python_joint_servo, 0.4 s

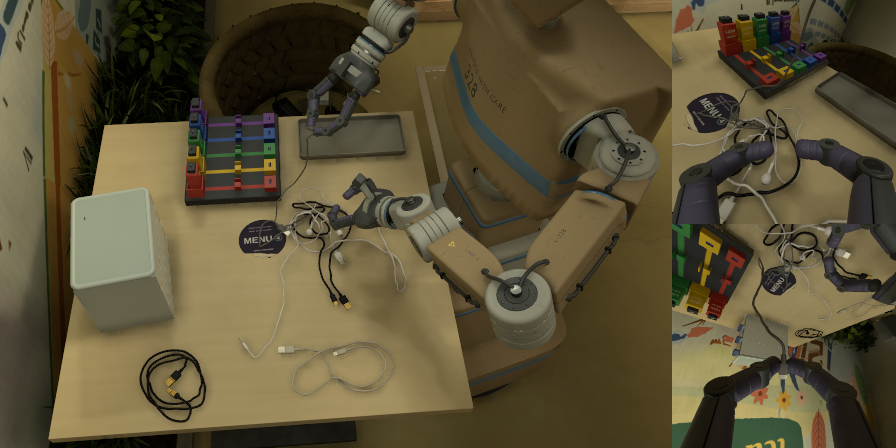R joints 134 11 -99 126 -71 -17 98, 434 -47 268, 70 26 -66, -35 94 0, 4, tips 0 -11 145, 0 9 146. L joints 85 36 -105 119 -17 -24 -172, 405 4 89, 36 -74 -57, -84 -53 16, 19, tips 0 18 129, 0 -17 131. Torso joints 395. Base. Camera 685 730 1124, -20 -53 -82, -94 34 1
right.servo_j([2.336, 0.198, -1.729, 2.202, -1.235, -0.294, 1.702])
right.gripper.move(0.004)
right.move_thumb(0.000, -0.011, 0.145)
right.move_index(0.000, 0.009, 0.146)
left.servo_j([1.478, 0.621, -1.828, 2.083, -0.300, -0.419, -3.004])
left.gripper.move(0.019)
left.move_thumb(0.000, 0.018, 0.129)
left.move_index(0.000, -0.017, 0.131)
torso.move(0.395)
base.move(0.000, 0.000, 0.000)

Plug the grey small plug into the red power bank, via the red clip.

right.servo_j([2.338, 0.187, -1.734, 2.199, -1.243, -0.307, 1.722])
right.gripper.move(0.000)
right.move_thumb(0.000, 0.026, 0.119)
right.move_index(0.000, -0.039, 0.102)
left.servo_j([1.722, 0.486, -2.198, 2.130, -0.036, -0.577, -3.011])
torso.move(0.396)
